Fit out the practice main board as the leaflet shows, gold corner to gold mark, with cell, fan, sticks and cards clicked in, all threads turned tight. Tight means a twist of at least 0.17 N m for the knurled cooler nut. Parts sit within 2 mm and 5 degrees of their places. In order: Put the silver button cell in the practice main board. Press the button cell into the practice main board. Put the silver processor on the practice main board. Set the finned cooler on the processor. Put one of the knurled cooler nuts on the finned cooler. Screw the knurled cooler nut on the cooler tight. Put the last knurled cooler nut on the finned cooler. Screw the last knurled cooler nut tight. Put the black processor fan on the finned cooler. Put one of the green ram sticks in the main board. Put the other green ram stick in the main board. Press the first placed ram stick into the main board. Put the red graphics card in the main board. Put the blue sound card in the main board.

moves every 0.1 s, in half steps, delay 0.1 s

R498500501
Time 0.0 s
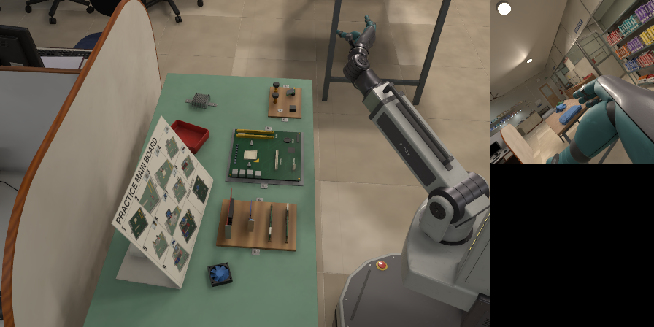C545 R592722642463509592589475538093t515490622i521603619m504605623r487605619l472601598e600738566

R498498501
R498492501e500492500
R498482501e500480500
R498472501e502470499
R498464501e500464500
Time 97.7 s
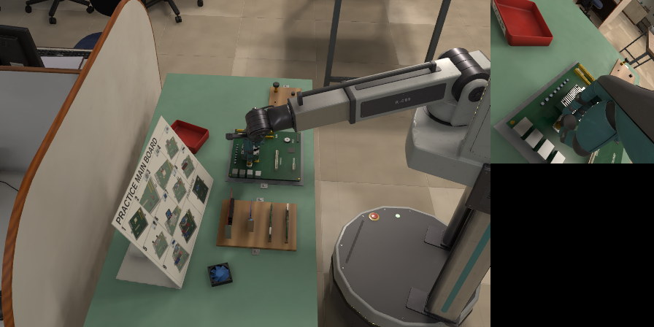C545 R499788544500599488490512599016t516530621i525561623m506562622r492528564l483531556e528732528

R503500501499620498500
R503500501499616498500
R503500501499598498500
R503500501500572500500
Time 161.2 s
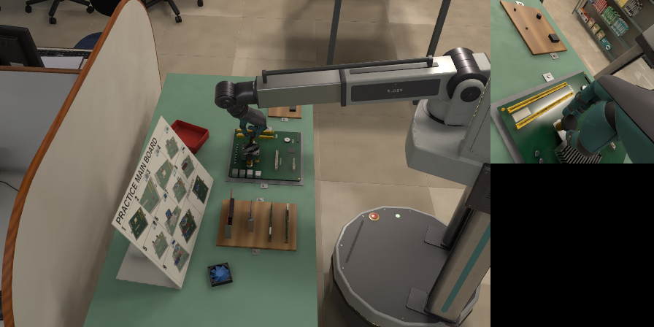C545 R501788572492600498594508535016t504531621i525561622m507565622r492529565l483531557e506733559

Ri499501500m500501500r500500499
Rt501498500i500502500m500502500r500500499
Rt503492500i500507500m500506500r500500503l500500502
Rt507489500i500513500m500510500r500501505l500500508
Rt508488501i499515500m500512500r500501506l500500506
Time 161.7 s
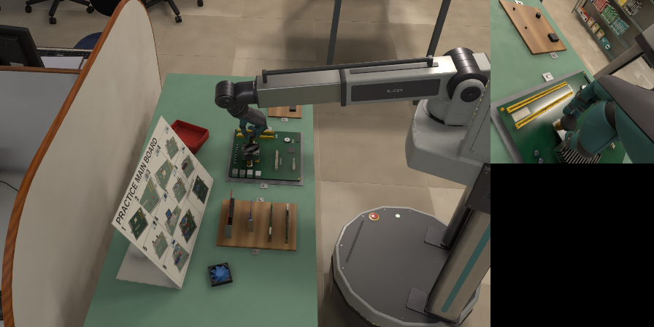C545 R501788572492600498594508534022t506528621i525564623m507568622r492529565l483531557e506733559

Rt506489501i499514500m500512500l500501508
Rt504490501i499512500m499512500r500501503l500500503
Rt502490500i500511500m499512500r500501503l500500503
Rt501489500i500511499m500512500r500501503l500501502
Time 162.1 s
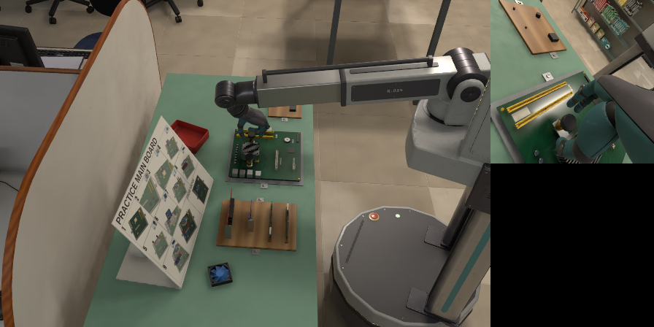C545 R501788572492600498594508534052t513514622i524582623m507582623r492530572l482531565e506733559

Rm500508500r499501503l500501502
Ri500503500m500503500r499501503l500501502
Rl500501502
Rm500499500r500500502
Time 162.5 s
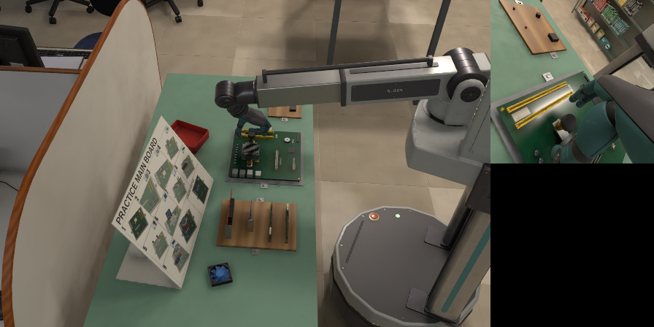C545 R501788572492600498594508534073t514504622i524592622m506593623r491531576l482532567e506733559

Rl500500502
hold
R501496502l500500502
R501480502
R499462498500498500500
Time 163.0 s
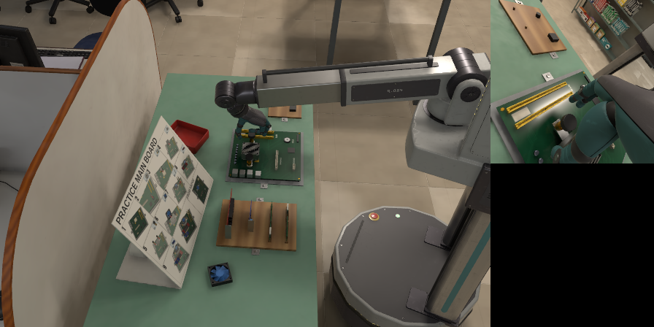C545 R501788572492600498594508534073t514504622i524592622m506593623r491531578l482532569e506733559

R497460477503482505500
R491468450505464513500
R490478426508450523500
R490484414513442532500
